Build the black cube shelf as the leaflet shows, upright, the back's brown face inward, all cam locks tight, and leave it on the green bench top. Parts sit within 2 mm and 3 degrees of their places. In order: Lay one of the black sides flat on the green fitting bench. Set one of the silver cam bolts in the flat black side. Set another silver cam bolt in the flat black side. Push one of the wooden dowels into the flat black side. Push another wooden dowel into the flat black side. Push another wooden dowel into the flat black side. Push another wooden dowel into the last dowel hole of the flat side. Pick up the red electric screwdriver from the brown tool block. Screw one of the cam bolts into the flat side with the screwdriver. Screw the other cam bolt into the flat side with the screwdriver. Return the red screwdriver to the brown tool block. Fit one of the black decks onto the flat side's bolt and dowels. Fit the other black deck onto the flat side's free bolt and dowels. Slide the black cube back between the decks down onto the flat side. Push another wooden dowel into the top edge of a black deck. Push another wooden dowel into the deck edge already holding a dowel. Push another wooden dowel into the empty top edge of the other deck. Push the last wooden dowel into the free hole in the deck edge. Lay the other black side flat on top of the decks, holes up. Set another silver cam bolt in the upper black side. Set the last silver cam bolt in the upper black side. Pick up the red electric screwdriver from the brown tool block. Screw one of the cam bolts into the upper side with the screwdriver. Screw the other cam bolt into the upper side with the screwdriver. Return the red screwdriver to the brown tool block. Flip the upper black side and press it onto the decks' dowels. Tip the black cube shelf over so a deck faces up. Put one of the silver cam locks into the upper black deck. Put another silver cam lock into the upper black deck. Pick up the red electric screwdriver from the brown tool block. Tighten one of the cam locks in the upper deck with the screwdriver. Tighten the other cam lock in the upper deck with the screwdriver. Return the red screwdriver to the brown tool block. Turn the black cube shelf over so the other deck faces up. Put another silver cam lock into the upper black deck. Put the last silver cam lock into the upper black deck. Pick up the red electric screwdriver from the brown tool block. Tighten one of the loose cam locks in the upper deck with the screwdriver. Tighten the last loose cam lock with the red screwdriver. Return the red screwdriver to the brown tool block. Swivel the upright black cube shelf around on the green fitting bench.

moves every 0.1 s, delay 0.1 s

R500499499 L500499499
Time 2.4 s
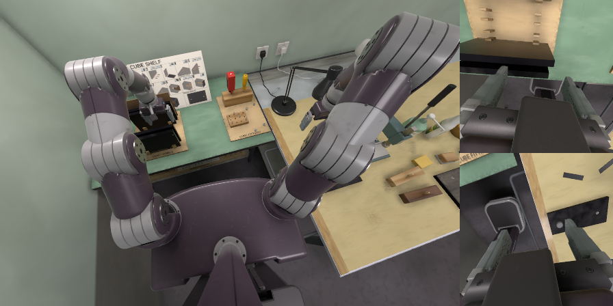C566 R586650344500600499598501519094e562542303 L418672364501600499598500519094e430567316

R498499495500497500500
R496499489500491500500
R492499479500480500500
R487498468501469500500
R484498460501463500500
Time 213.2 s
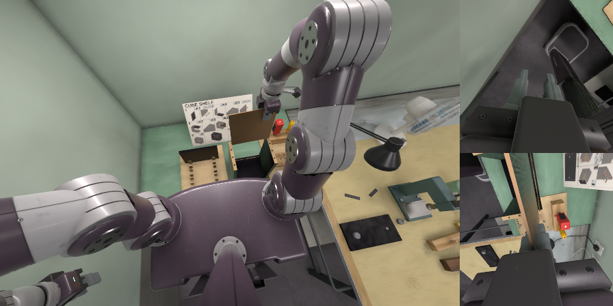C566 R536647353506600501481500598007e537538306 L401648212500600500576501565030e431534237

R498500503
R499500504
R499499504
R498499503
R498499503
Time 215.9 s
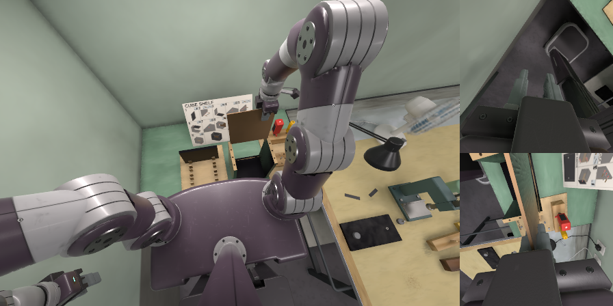C566 R535648353504600501483500599007e537539307 L401648211500600500576501565030e431534237

R499501502
R498502502500498502500
R498502502500497501500
R498502502
R499501502500498502500
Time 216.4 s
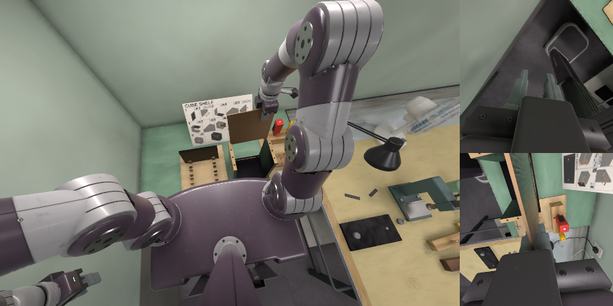C566 R534649354505600501480500598007e536540308 L401648211500600500576501565030e431534237

hold
R499501500
R499501498501501502500
R500501497
R500500498500501502500
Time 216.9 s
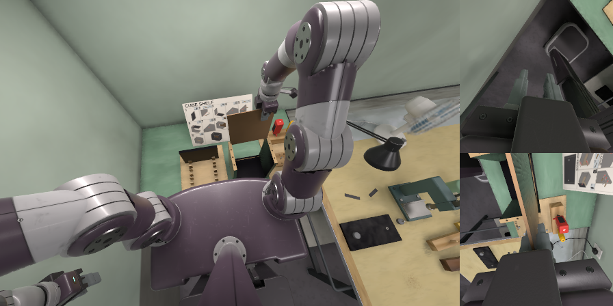C566 R534650354504600501480500598007e537540308 L401648211500600500576501565030e431534237

R499499499499501501500
R499499499
hold
hold
hold
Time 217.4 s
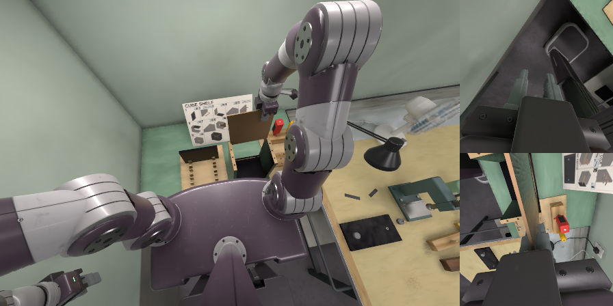C566 R535650354504600501481500598007e537540308 L401648211500600500576501565030e431534237

R503504500500500503500
R506511500499500504500
R507519501499500504500
R506526501499500503500
R504536501
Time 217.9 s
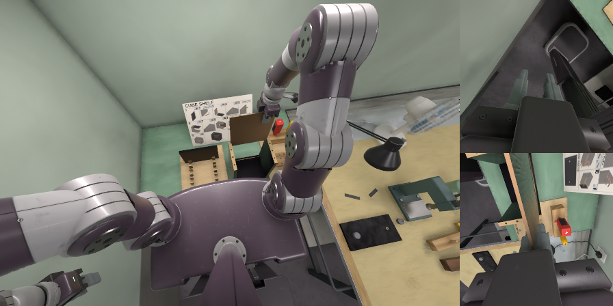C566 R537658354499600500481500598007e539544314 L401648211500600500576500565030e431534237

R502544500
R501549500
R501551500
R501552500500500500500
R500550499
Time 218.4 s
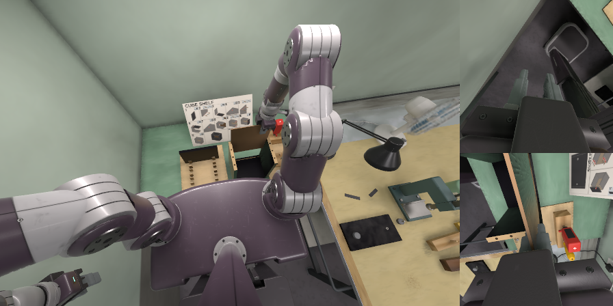C566 R538683354499600499481500598007e539561330 L402648211500600500576500565030e432534237

R500550499
R500549499
R500541499
R500532499
R500521499
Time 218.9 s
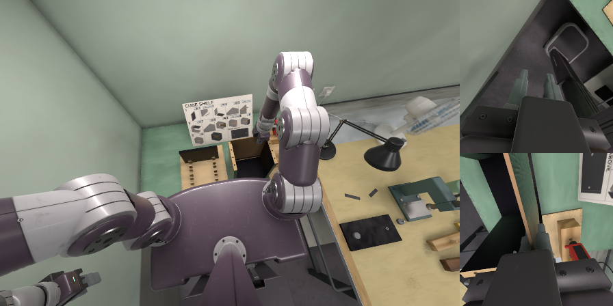C566 R538707354499600499481501598007e539581339 L402648211500600500576501565030e432534236

R500513499
R500509499
R501507500
R501504500
hold
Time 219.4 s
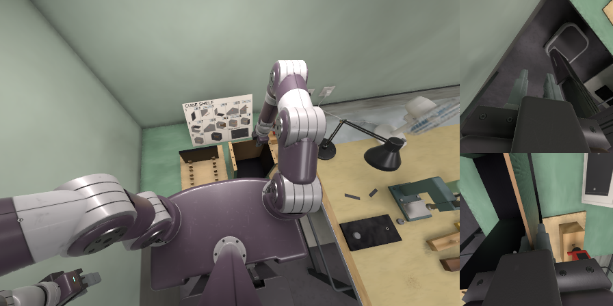C566 R538712355499600499481500598007e539586341 L402648212500600500576501565030e432534237

hold
R500502499
hold
hold
R501499500
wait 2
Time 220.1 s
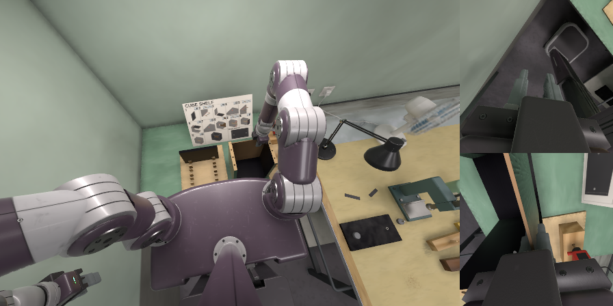C566 R538712354499600499481500598007e539586341 L402648211500600500576501565030e432534237

hold
R501499499
hold
hold
hold
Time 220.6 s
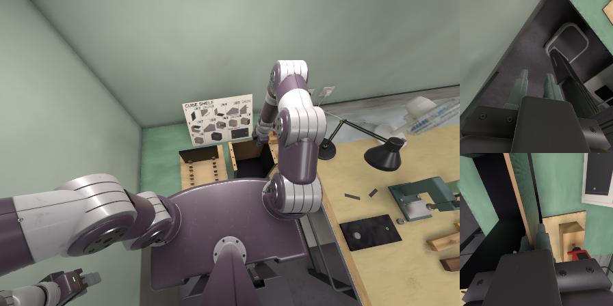C566 R538712354499600499481500598007e540586341 L402648211500600500576501565030e432534236

R500499499500500501527
R500499499500500500500
hold
hold
hold
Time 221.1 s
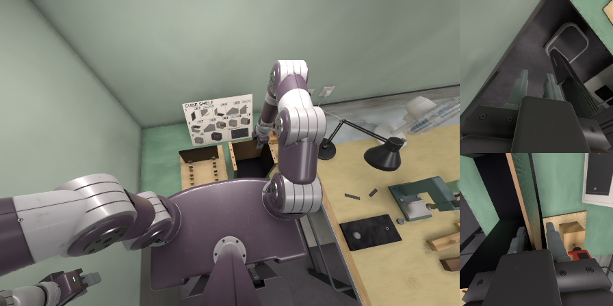C566 R538712354499600499481501598034e539586341 L401648211500600500576501565030e431534237

R500495501
R500489500
R499476500
R499462499
R502451499
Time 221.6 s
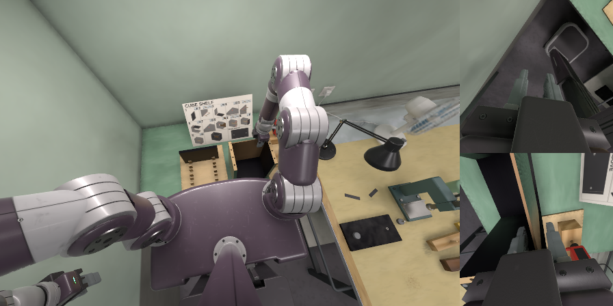C566 R537702354499600500481500598034e539577338 L401648211500600500576501565030e431534236

R505448498500500499500
R520458501500506499500
R543474503499514500500
R558495504499520501500
R561515505499523500480
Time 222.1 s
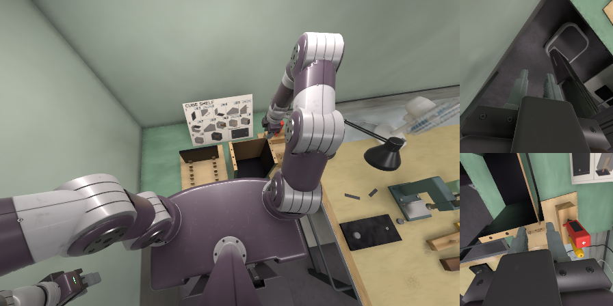C566 R553685356499600500498500600034e550563331 L402648212500600500576500565030e432534237

R552534505499522499500
R539548504500519499500
R530556502500517499500
R526559501500517499500
R525559501501516498500
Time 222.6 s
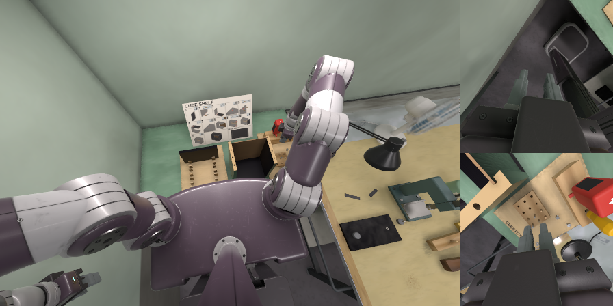C566 R572709358498600499532502595014e566586337 L401648211500600500576501565030e431534236

R526560501501516498500
R526558501501516499500
R524556501501515499500
R519545501501511499500
R513530501501507499500
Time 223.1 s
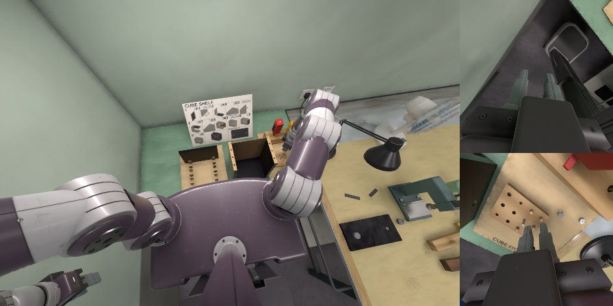C566 R584738359499600499555501583014e574615337 L401648211499600500576501565030e431534237

R507516500501504499500
hold
R500501499
hold
hold
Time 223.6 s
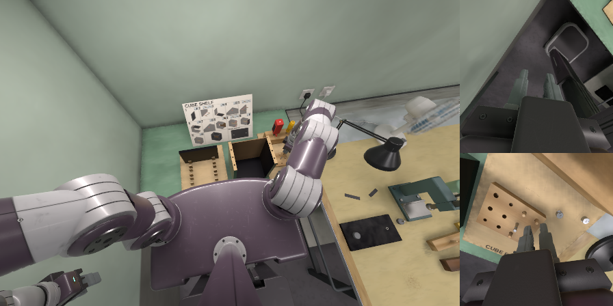C566 R586743359500600500558500581014e575620337 L401648211500600500576501565030e431534237

R500504500
R501511499501501499500
R501516499
R500519499
R500518500500500500500
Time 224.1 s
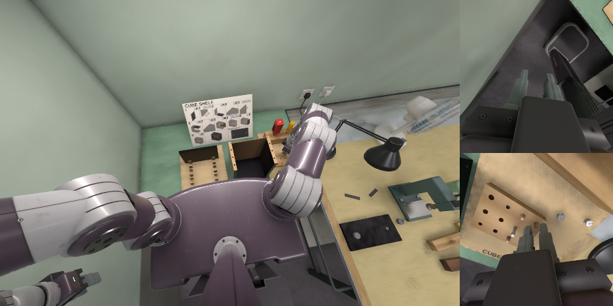C566 R586749359500600500559500581014e575627336 L401648211500600500576501565030e431534237

R500515500
R500510499
R499504499
hold
R500499500500500500486
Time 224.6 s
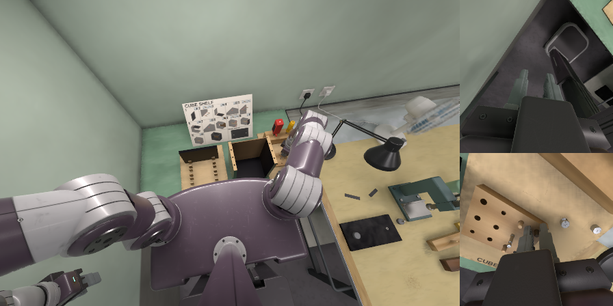C566 R586754359500600500559500581014e574632334 L401648211499600500576501565030e431534237

R500499500
hold
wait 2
R500494500
R500487500
R499475499
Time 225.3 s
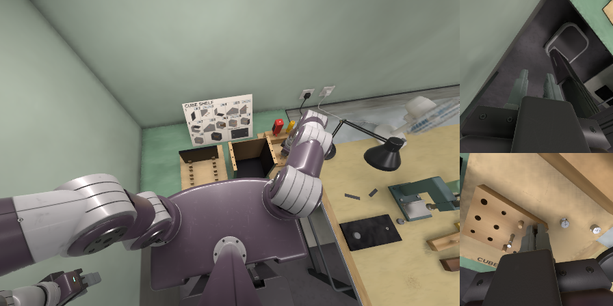C566 R586752359500600500559500581006e574629335 L401648211499600500576501565030e431534237

R499464499
R495454498
R489446497499498500500
R483442495499497500500
R480440495499497501500
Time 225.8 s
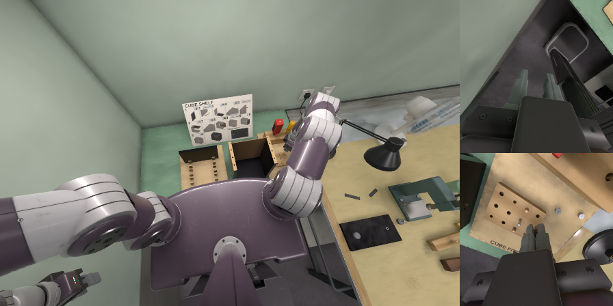C566 R583730358501600501557498582006e573603337 L401648211499600500576501565030e431534237

R478441494499497501500
R478441494499496501500
R478441494499496501500
R477441494499496501500
R472444493499495501500
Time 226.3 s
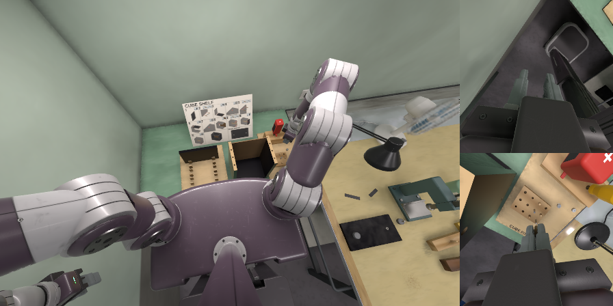C566 R573699355501600501552498585006e563573332 L401648211499600500576501565030e431534237

R465449492499493501500e472453483 Le500501500
R456458490499490500500
R448469488499487500500
R446482487499486501500
R449492488499486501500
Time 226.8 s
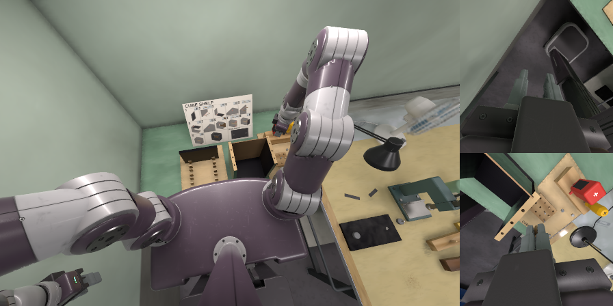C566 R551677350502600501537498593006e546555324 L402649212500600500576501565030e432534237

R448499488499484501500
R444503487499482501500
R441507487499481501500
R439510486499480502500
R442513486500481502500
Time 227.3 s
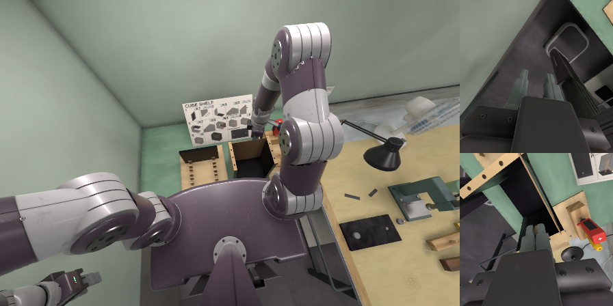C566 R523678344502600500507499600006e525555322 L401649211499600500576501565030e432534237

R446515487500482501500
R457514489500486501500
R471510493499491501500
R485506496499495502500
R495502499500498501500
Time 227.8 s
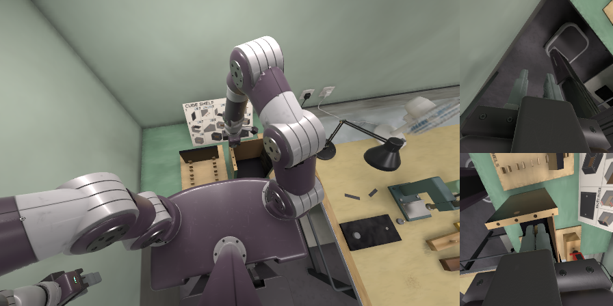C566 R501685338501600500482500598006e511561320 L402649212500600500576500565030e432534237

hold
hold
hold
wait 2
R502500500
hold
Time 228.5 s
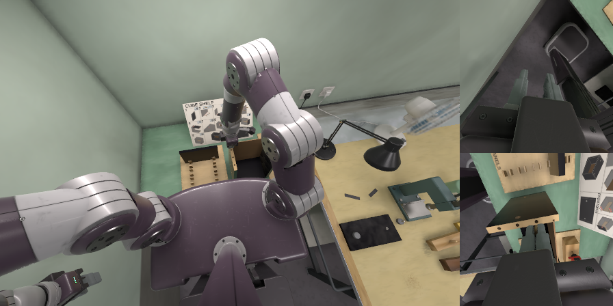C566 R500685338501600500481500598006e511561320 L402649211500600500576500565030e432534237

hold
hold
R502504500
R502509500500500501500
R503514500
